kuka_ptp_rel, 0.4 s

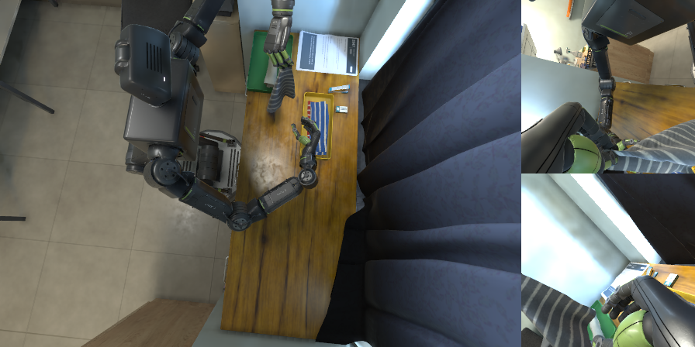R joints 51 24 -46 78 -58 60 -165, 484 37 977, -62 77 -15, 78 63 0, 30, tips 15 24 125, 21 69 126, 4 69 125, -12 70 122, -28 73 110. L joints 121 59 -86 102 141 -78 -79, 398 160 1166, 43 -27 -86, 53 85 0, 0, tips 12 -39 125, 19 -48 125, 5 -49 125, -13 -47 122, -28 -49 109. Torso joints 355. Base. Camera 367 -360 1922, -2 20 -98, 100 8 0

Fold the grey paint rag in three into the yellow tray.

R: PTP_REL {A1 1.61, A2 -3.84, A3 -0.16, A4 -5.61, A5 1.54, A6 3.42, A7 -2.18}
R: GRIP(29.8)
L: PTP_REL {A1 -3.68, A2 -4.41, A3 2.41, A4 -5.79, A5 5.14, A6 -8.29, A7 -11.96}
